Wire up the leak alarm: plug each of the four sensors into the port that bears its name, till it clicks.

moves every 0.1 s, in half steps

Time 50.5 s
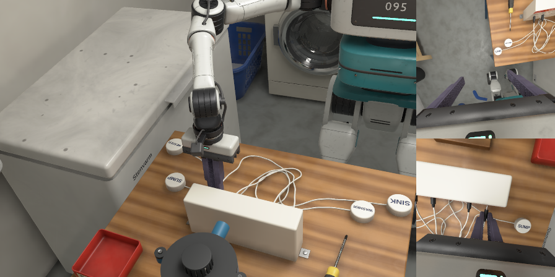C541 R475709434497600492409500541010e480628513 L613638422500600500409500542128e684584442

R498500493
R496500492
R495500490
R495500490
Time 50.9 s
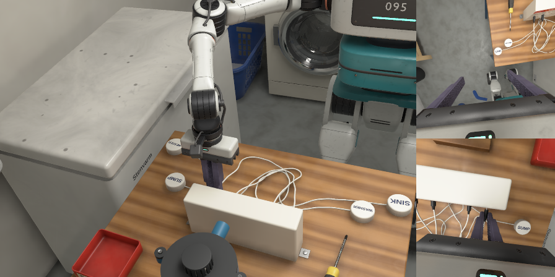C541 R474709432497600493409500541010e481628511 L613638422500600500409500542128e684584442

R495500490
R495500490
R495500488
R493500486
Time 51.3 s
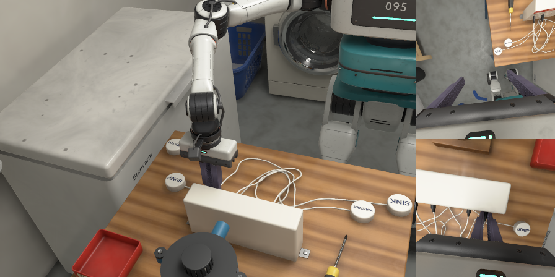C541 R473709431497600493409500541010e482629509 L613638422500600500409500542128e684584442

R493500486497500500500
R492500485496500502500
R491502482495500503500
R491502479493500505500
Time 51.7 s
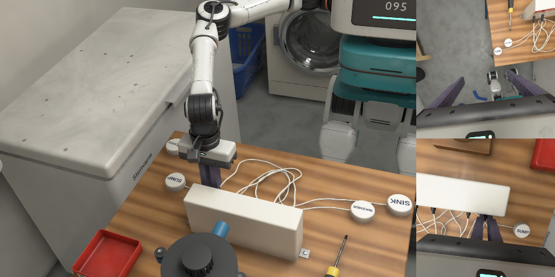C541 R473709429497600493409500541010e483629508 L613637423500600500409500542128e684584442

R490502481
R490502481493500502500
hold
hold
